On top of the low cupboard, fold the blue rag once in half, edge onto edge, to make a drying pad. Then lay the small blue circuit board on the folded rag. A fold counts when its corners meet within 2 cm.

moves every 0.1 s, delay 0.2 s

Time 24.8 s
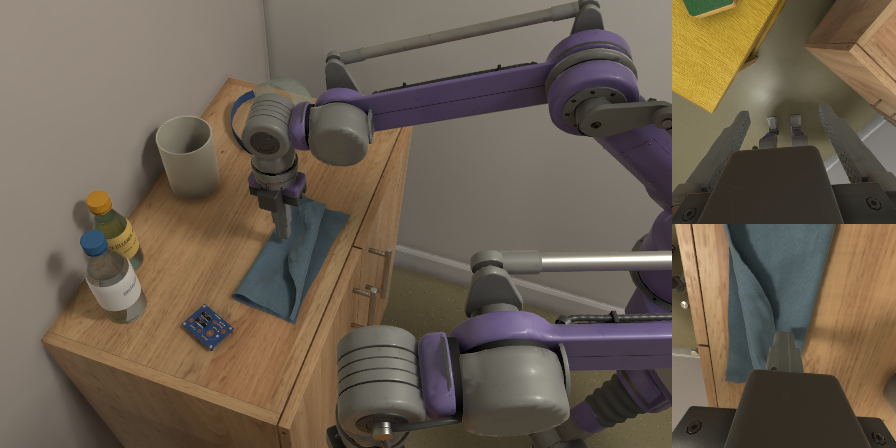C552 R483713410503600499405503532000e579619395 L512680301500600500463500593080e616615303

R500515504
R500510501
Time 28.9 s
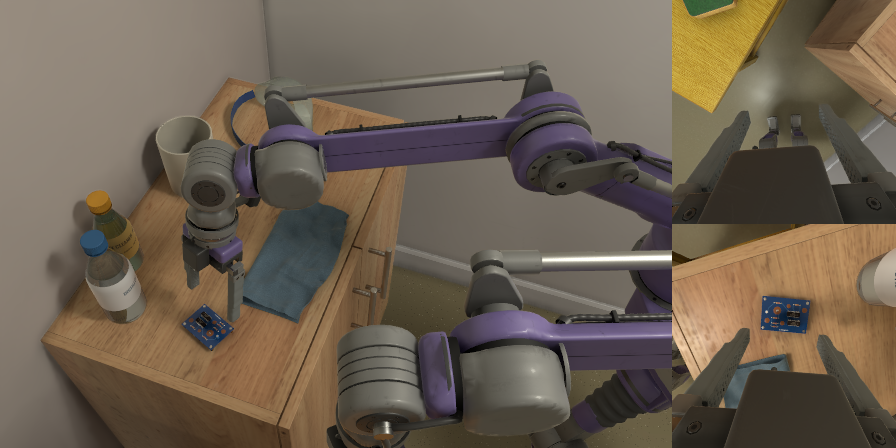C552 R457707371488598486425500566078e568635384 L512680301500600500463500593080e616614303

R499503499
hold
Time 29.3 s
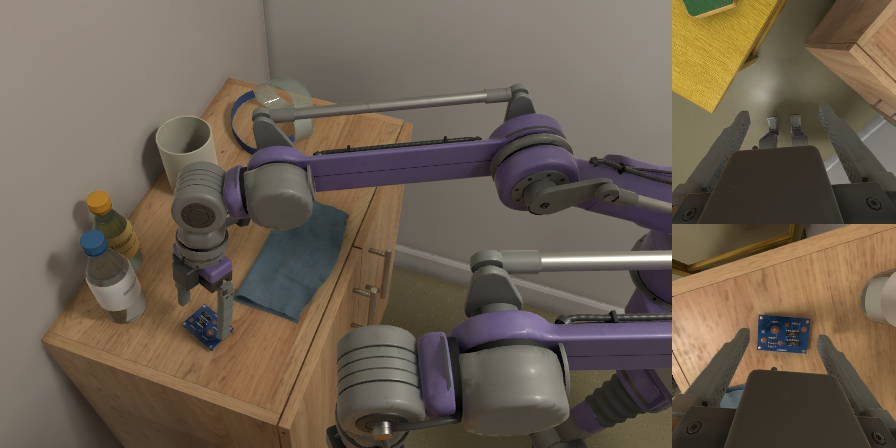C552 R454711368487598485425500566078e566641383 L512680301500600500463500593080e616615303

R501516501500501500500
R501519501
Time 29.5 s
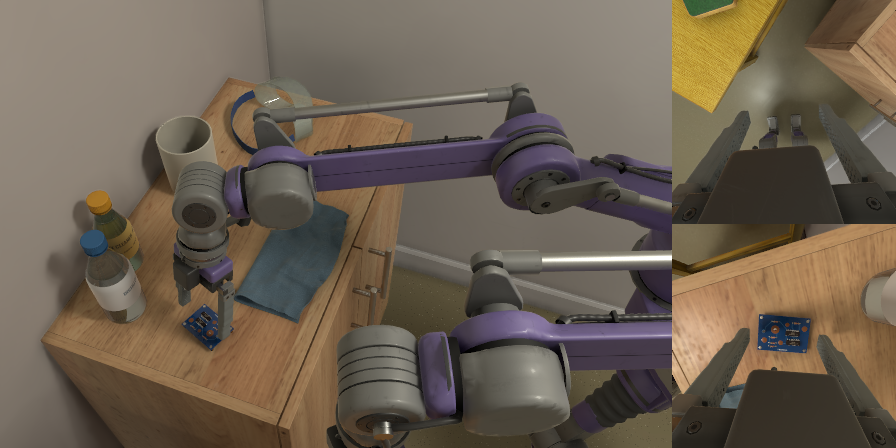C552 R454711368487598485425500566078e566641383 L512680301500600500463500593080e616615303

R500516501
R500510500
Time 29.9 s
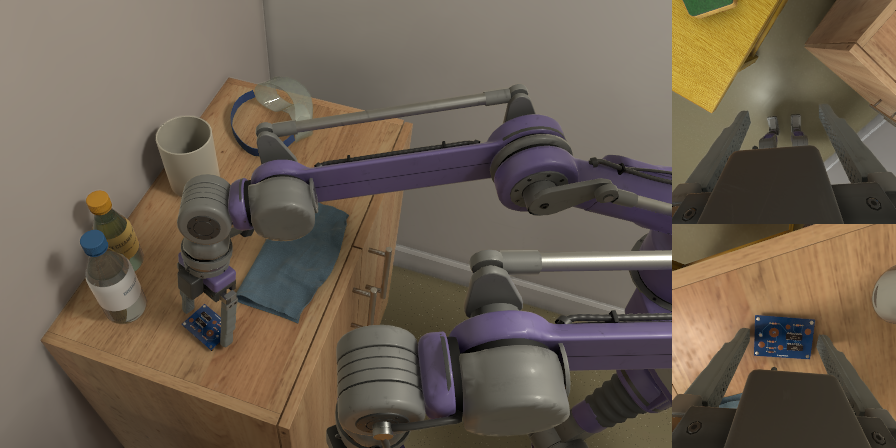C552 R454719368487598485425500567078e565641383 L512680301500600500463500593080e616615303

R500499500500500500480
R500500500
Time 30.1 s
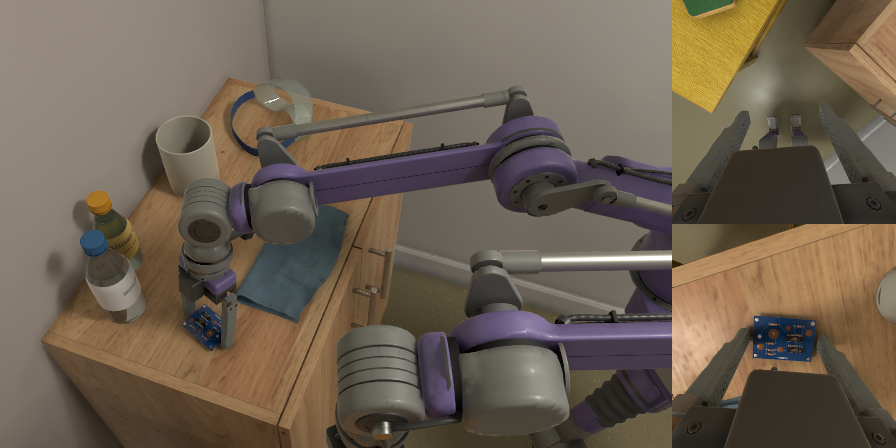C552 R454719368487598485425500567078e565642383 L512680301500600500463500593080e616615303

hold
hold
hold
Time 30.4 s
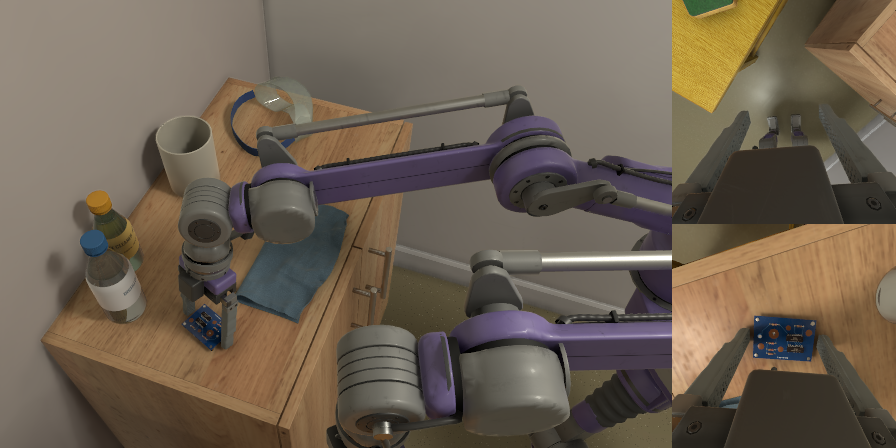C552 R454719368487598485425500567078e565642383 L512680301500600500463500593080e616615303

hold
hold
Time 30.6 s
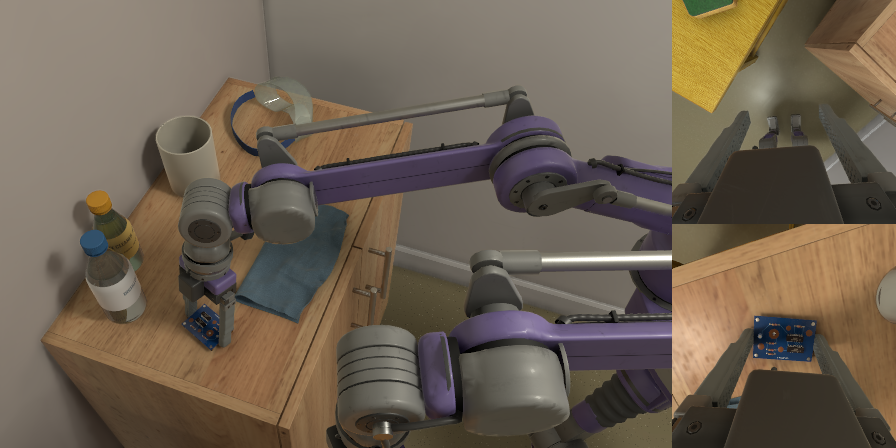C552 R454719368487598485425500567068e565642383 L512680301500600500463500593080e616615303

hold
R501491501
R503481503
R509475510500499500500
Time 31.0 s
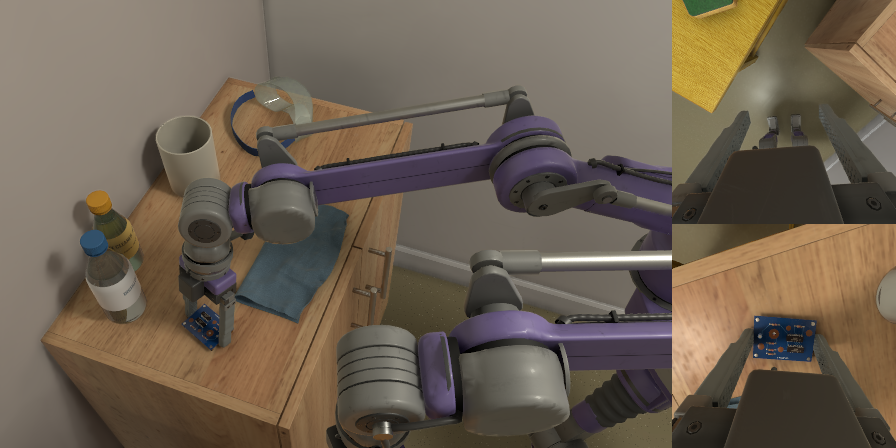C552 R454719368487598485425500567068e565642383 L512680301500600500463500593080e616615303

R516474517500497500500
R524481525500493500500
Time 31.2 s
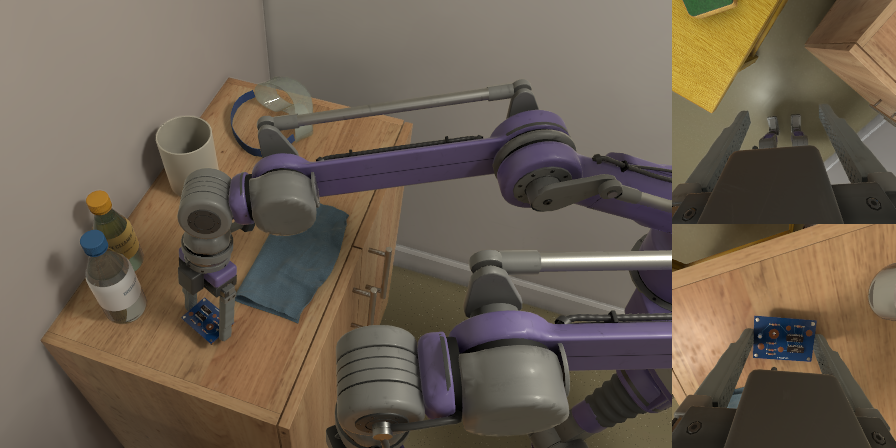C552 R455714369487598485425500566068e566639383 L512680301500600500463500593080e616615303

R530491531500488500500
R533497536500487500500
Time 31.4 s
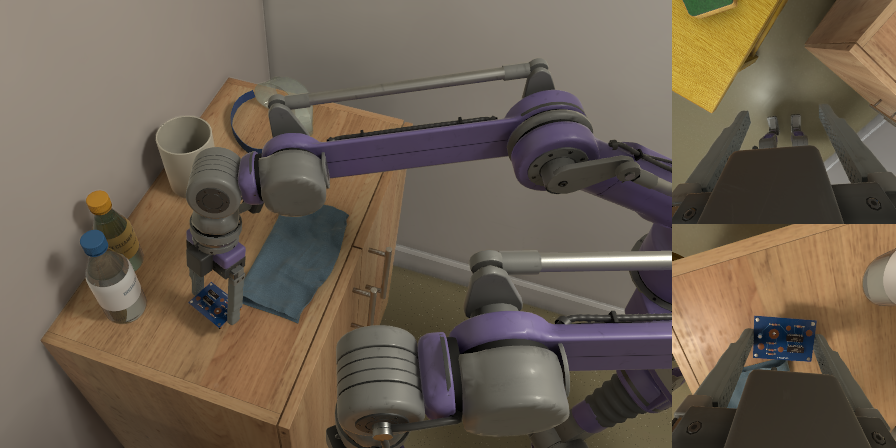C552 R460709374487598485423500564068e569633385 L512680301500600500463500593080e616615303

R535500537500487499500
R536500537500488499500
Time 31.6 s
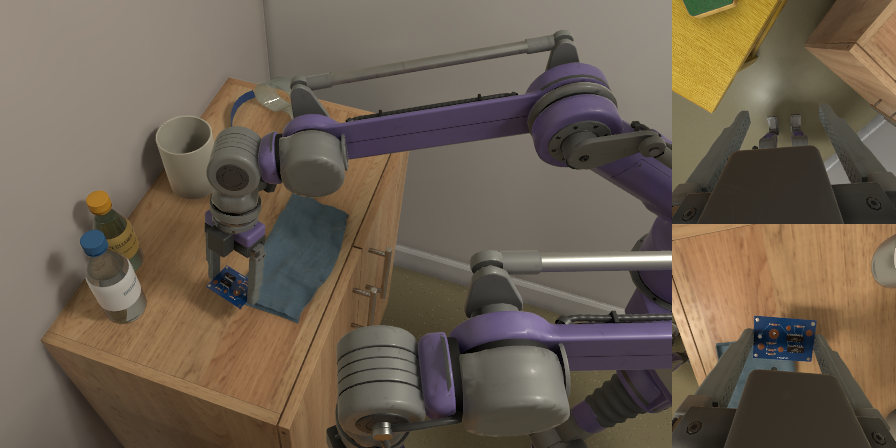C552 R465707379488598484419500558068e574625387 L512680301500600500463500593080e616615303

R535501536500488499500
R529505531501490500500
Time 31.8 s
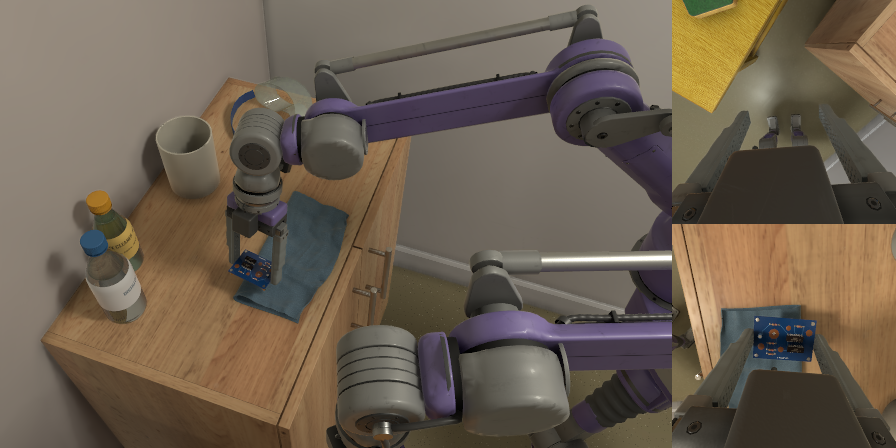C552 R475707389490598482412500548068e579619390 L512680301500600500463500593080e616615303

R523510525501493500500
R514517515500496499500
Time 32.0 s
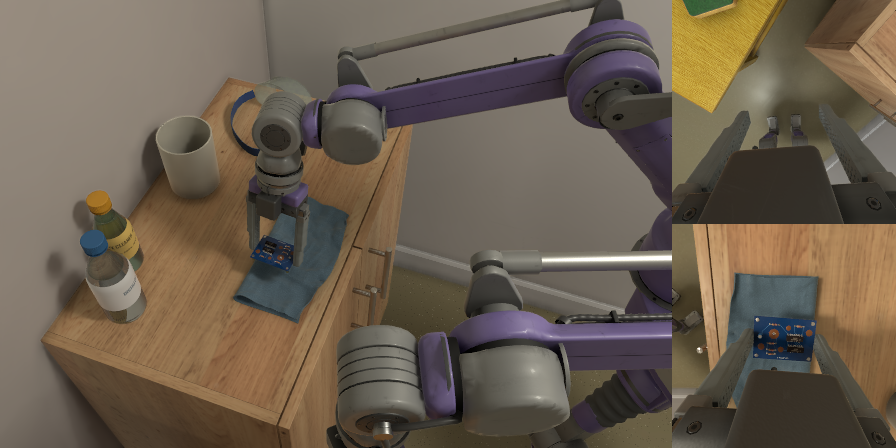C552 R482708397492598481408500540068e583614392 L512680301500600500463500593080e616615303

R507522507
R502521503
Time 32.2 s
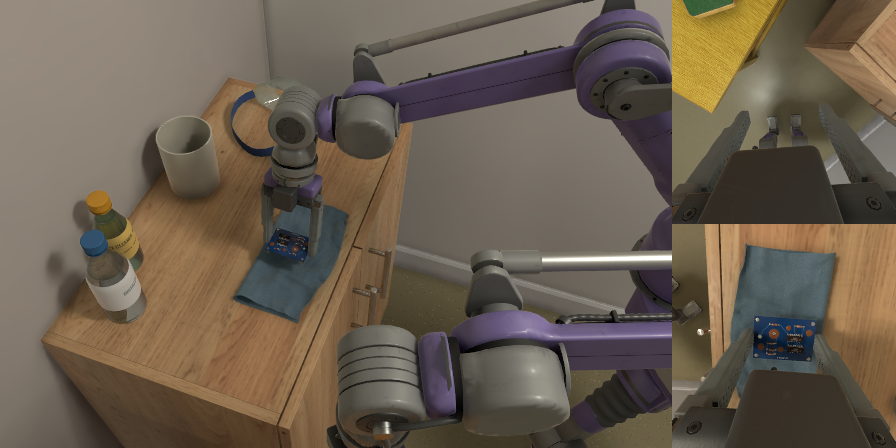C552 R486710401492598482407499536068e586612394 L512680301500600500463500593080e616615303

R501515501
R500508500
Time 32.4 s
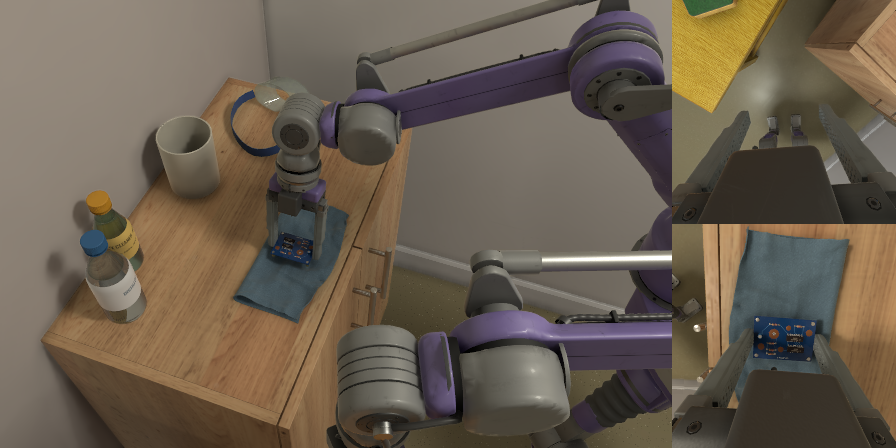C552 R488714402493598481406500535068e585613395 L512680301500600500463500593080e616615303

hold
hold
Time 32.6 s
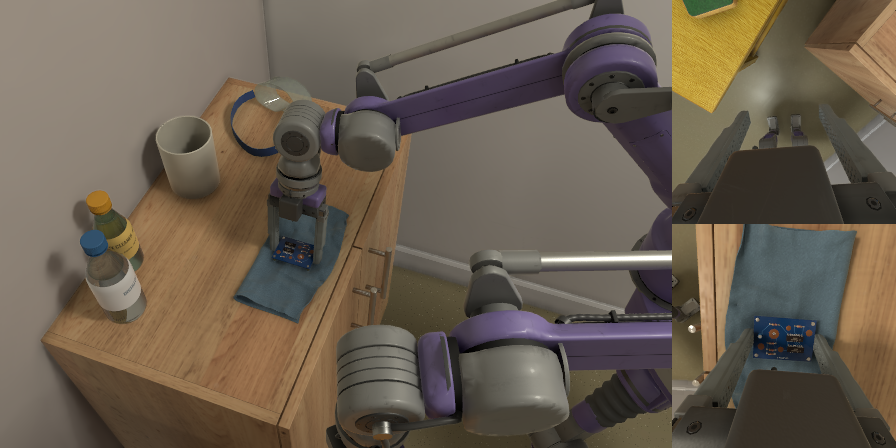C552 R488718403493598481406500535068e584614395 L512680301500600500463500593080e616615303

hold
R500500500500500500512
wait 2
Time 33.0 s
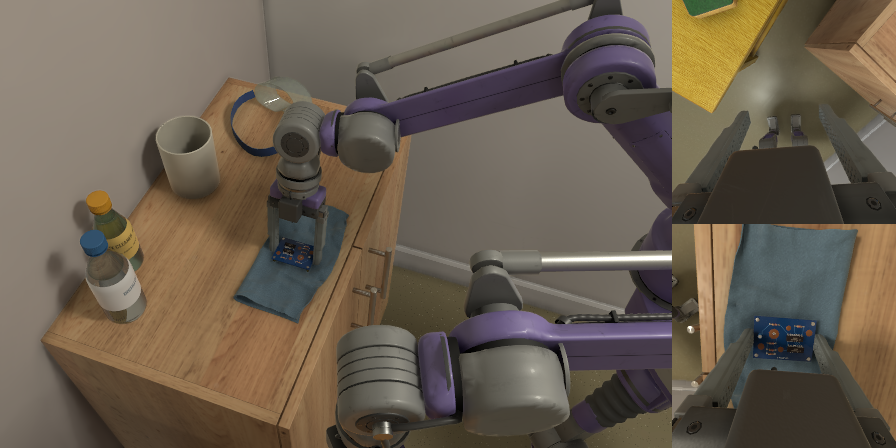C552 R488719403493598481406500535068e583614395 L512680301500600500463500593080e616615303

hold
R500496500
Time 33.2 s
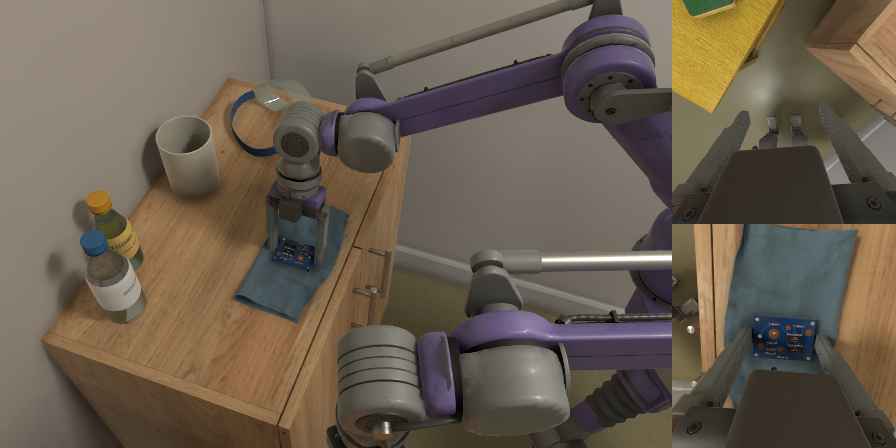C552 R488719403493598481406500535080e583614395 L512680301500600500463500593080e616615303

R500489500
R502481499
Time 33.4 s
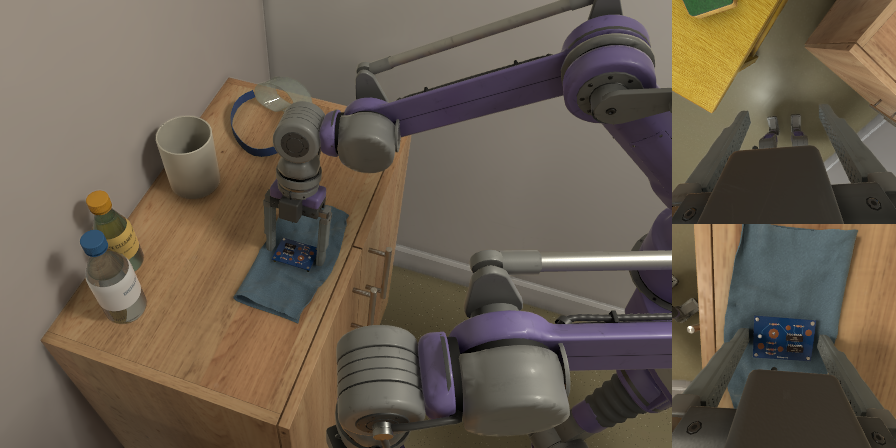C552 R488719403493598481406500535080e583614395 L512680301500600500463500593080e616615303

R504474499
R506469498
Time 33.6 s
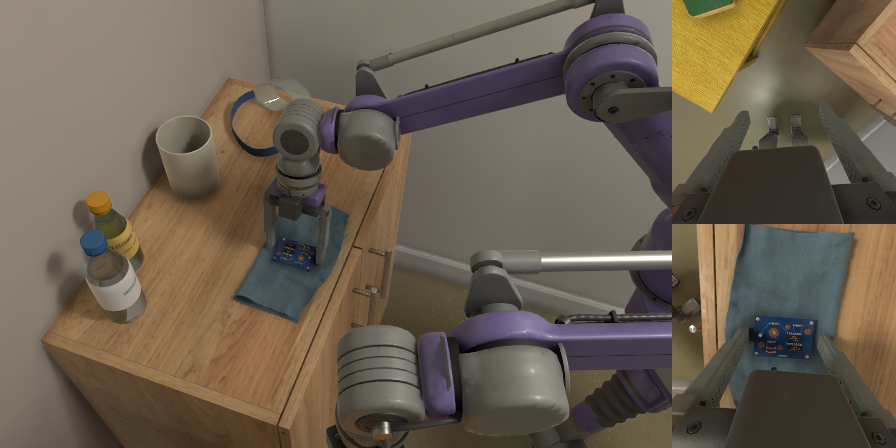C552 R488716403493598481406500535080e584614395 L512680301500600500463500593080e616615303

R510466496
R514464494
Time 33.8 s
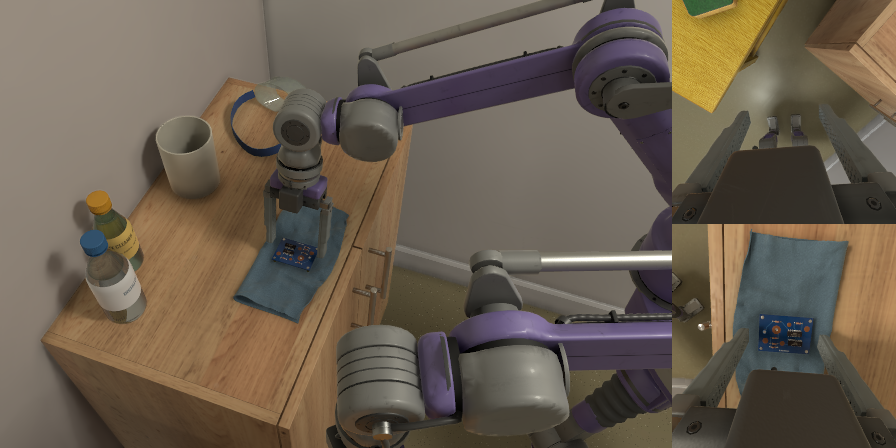C552 R489711402493598481406500535080e587611394 L512680301500600500463500593080e616615303

R516464494
R514469495
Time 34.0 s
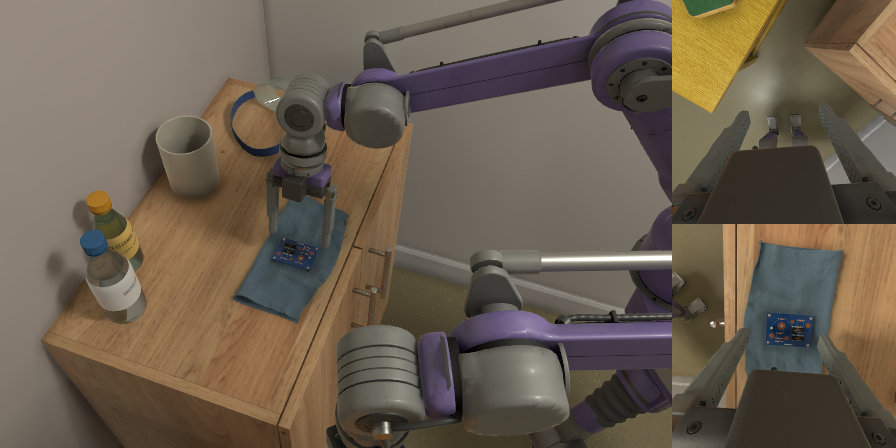C552 R491703402493598481406500535080e590608394 L512680301500600500463500593080e616615303

R511478496
R506488497
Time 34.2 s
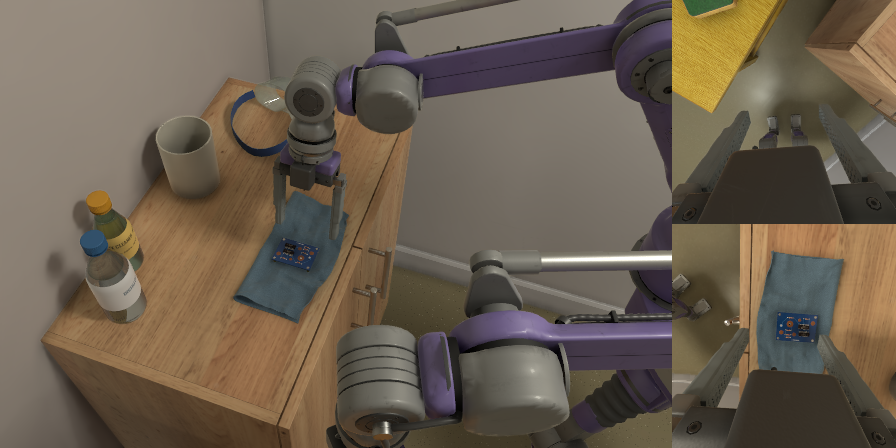C552 R494695400493598481406500535080e596604392 L512680301500600500463500593080e616615303

R502495499
hold
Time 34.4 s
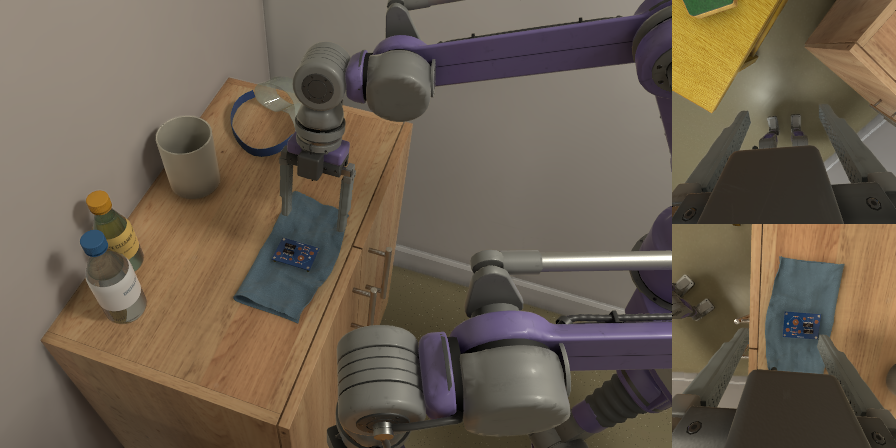C552 R497690399493598481406500535080e599601391 L512680301500600500463500593080e616615303

hold
hold
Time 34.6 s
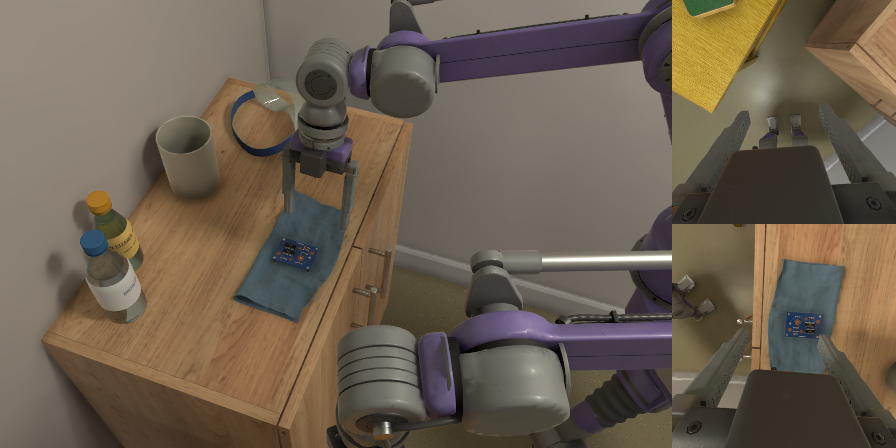C552 R497689399493598481406500535080e600601391 L512680301500600500463500593080e616615303

hold
hold
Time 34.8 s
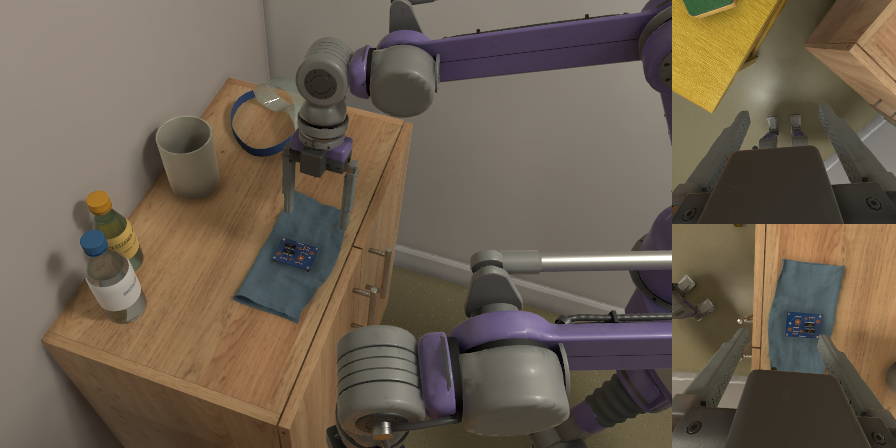C552 R497689399493598481406500535080e600601391 L512680301500600500463500593080e616615303

hold
hold
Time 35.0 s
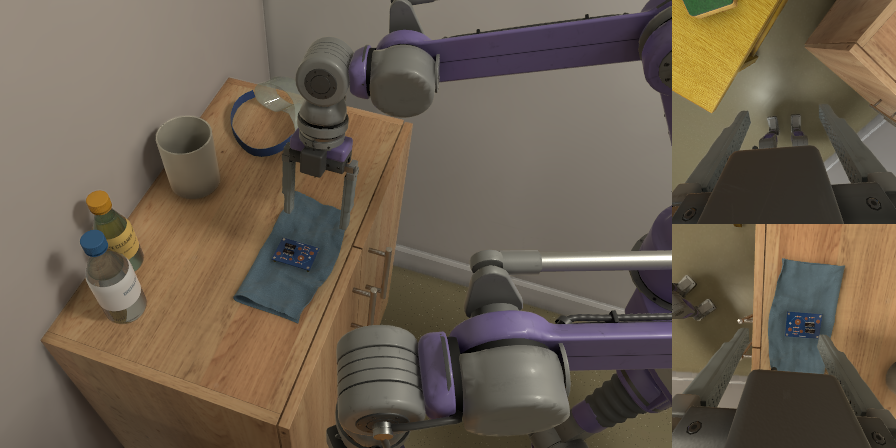C552 R497689399493598481406500535080e600601391 L512680301500600500463500593080e616615303

hold
hold
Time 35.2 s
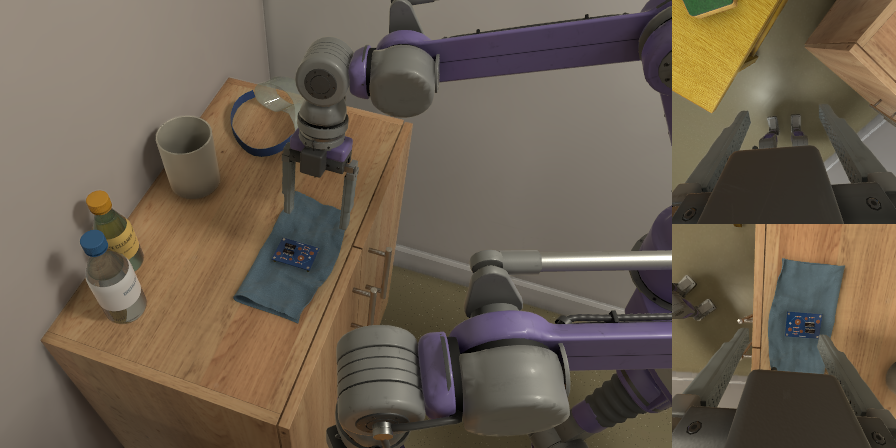C552 R497689399493598481406500535080e600601391 L512680301500600500463500593080e616615303

hold
hold
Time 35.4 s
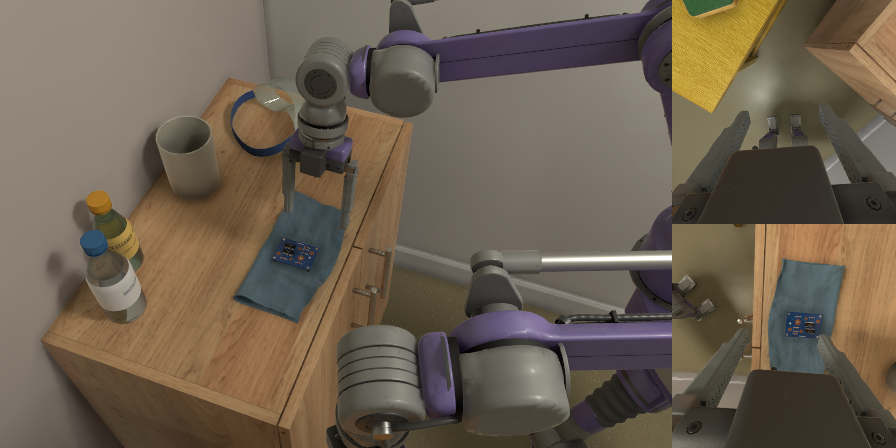C552 R497689399493598481406500535080e600601391 L512680301500600500463500593080e616615303

done
